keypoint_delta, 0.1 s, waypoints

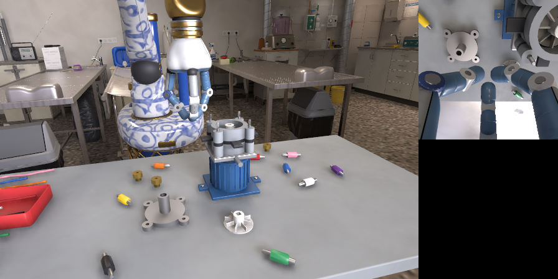R -43 149 534, -1 100 -1, 95 1 -30, 10, tips 0 -13 144, 11 6 144, -11 7 144. Base. Camera 1160, -1 36 93, 100 3 0

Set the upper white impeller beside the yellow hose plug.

R582499565492500503512500497t500495502i505503503m496502503 B500500500
